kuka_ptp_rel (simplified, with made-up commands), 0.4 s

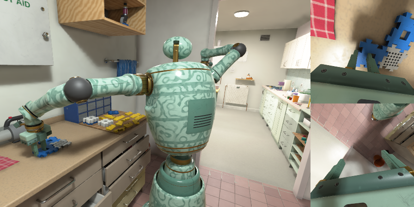R joints 35 137 -20 114 164 -99 33, 326 -467 328, 0 0 -100, 0 100 0, 110. L joints 96 118 -109 86 121 -71 -158, 209 693 19, 13 -3 -99, 61 -78 11, 26. Torso joints 235. Base. Camera -662 593 445, 83 -50 -24, -51 -86 4

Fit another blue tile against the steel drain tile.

R: PTP_REL {A1 -0.08, A2 0.13, A3 0.19, A4 0.09, A5 0.10, A6 0.03, A7 0.11}
L: PTP_REL {A1 0.55, A2 -0.78, A3 -1.86, A4 -0.95, A5 -0.14, A6 1.52, A7 -0.96}
L: GRIP(40.6)
